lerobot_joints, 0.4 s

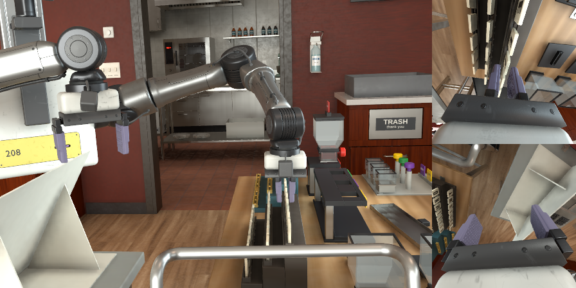R joints 103 6 -84 72 -80 101 -112, 552 45 358, 0 0 -100, 0 -100 0, 94. L joints -52 119 31 92 108 -66 -16, 505 490 177, 0 -1 -100, 56 83 -1, 18. Torso joints 280. Base. Camera 1329 -110 508, -87 45 -19, 46 88 -5
{"right_j1.pos": 102.9, "right_j2.pos": 5.5, "right_j3.pos": -84.0, "right_j4.pos": 72.3, "right_j5.pos": -79.9, "right_j6.pos": 100.6, "right_j7.pos": -111.7, "right_grip.pos": 100, "left_j1.pos": -52.3, "left_j2.pos": 118.7, "left_j3.pos": 31.1, "left_j4.pos": 92.1, "left_j5.pos": 108.2, "left_j6.pos": -65.8, "left_j7.pos": -16.1, "left_grip.pos": 19, "t1.pos": 280.3, "forward.pos": 0.0, "left.pos": 0.0, "turn_left.pos": 0.0}

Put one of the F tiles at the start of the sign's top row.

{"right_j1.pos": 102.8, "right_j2.pos": 5.6, "right_j3.pos": -84.0, "right_j4.pos": 72.3, "right_j5.pos": -79.8, "right_j6.pos": 100.6, "right_j7.pos": -111.6, "right_grip.pos": 100, "left_j1.pos": -53.6, "left_j2.pos": 119.0, "left_j3.pos": 31.2, "left_j4.pos": 91.1, "left_j5.pos": 107.9, "left_j6.pos": -64.6, "left_j7.pos": -17.4, "left_grip.pos": 19, "t1.pos": 280.3, "forward.pos": 0.0, "left.pos": 0.0, "turn_left.pos": 0.0}
